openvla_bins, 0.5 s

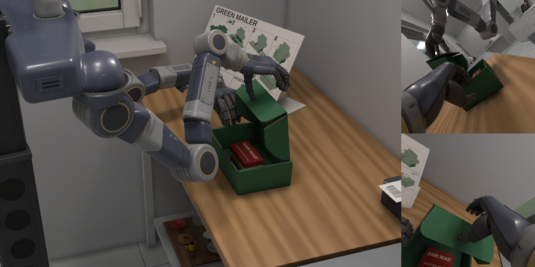R 180 -120 1678, 27 74 61, 91 -40 8, 65, tips 16 4 125, 21 84 126, 4 85 125, -12 87 121, -27 85 110. L 82 -30 1854, 30 94 -19, -14 24 96, 35, tips 15 -22 124, 21 -72 125, 4 -72 125, -13 -72 122, -27 -74 109. Base. Camera 1769, 0 -87 -50

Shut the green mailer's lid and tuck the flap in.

109 146 132 112 103 168 62 128 130 127 129 127 128 128 124 129 128 120 128 128 120 129 128 128 128 128 128 128 52 128 128 128 127 129 128 128 128 128 128 128 128 128 128 128 128 128 128
